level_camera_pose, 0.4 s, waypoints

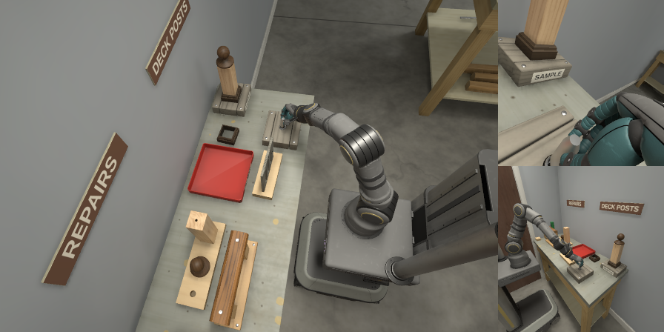R 69 1005 713, -34 94 0, -16 -5 99, 11, tips 13 26 104, 18 52 105, 3 47 104. Base. Camera 1879, -7 89 45, 100 8 0
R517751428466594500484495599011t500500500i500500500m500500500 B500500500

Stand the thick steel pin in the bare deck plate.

R517757428465594499484495599001t503512497i499490497
